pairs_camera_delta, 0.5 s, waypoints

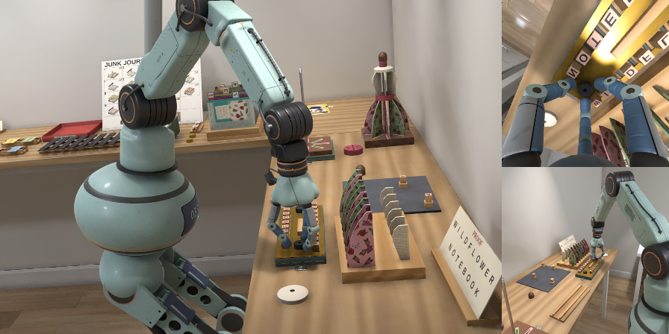R 101 151 1299, 12 94 31, 99 -12 0, 32, tips 0 -25 147, 21 12 147, -21 12 147. Base. Camera 604, -11 -94 -31

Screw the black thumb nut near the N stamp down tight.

position x=-1 y=-9 z=-3 grip=-2 thumb thumb_x=+0 thumb_y=+1 thumb_z=+0 index index_x=-1 index_y=+0 index_z=+0 middle middle_x=+0 middle_y=+0 middle_z=+0 | base forward=+0 left=+0 turn_left=+0.0
